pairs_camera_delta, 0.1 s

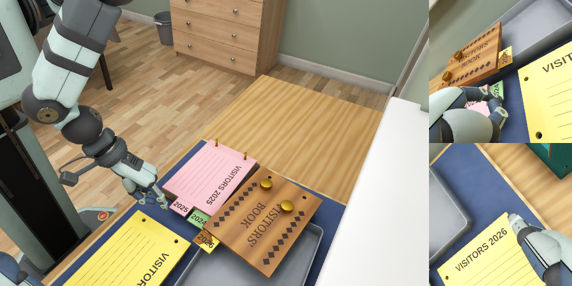R -205 183 449, 65 -19 73, 4 98 22, 25, tips 46 87 62, 22 121 81, 3 129 86, -15 121 82. L -152 122 623, -6 78 63, -99 -11 3, 0, tips 27 -66 79, 25 -92 102, 4 -34 54, -8 -31 49. Base. Camera 595, 1 -73 -68

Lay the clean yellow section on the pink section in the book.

R: position x=-1 y=+3 z=+2 grip=-1 thumb thumb_x=+0 thumb_y=+0 thumb_z=+0 index index_x=+0 index_y=+1 index_z=-1 middle middle_x=+0 middle_y=+0 middle_z=+0 ring ring_x=+0 ring_y=+0 ring_z=+0 | L: position x=-1 y=+3 z=+1 rotation rx=+0.0 ry=+0.0 rz=+0.0 thumb thumb_x=+0 thumb_y=+1 thumb_z=+1 index index_x=+0 index_y=+0 index_z=+0 middle middle_x=+0 middle_y=+1 middle_z=+0 ring ring_x=+0 ring_y=+0 ring_z=+1 | base forward=+0 left=+0 turn_left=+0.0
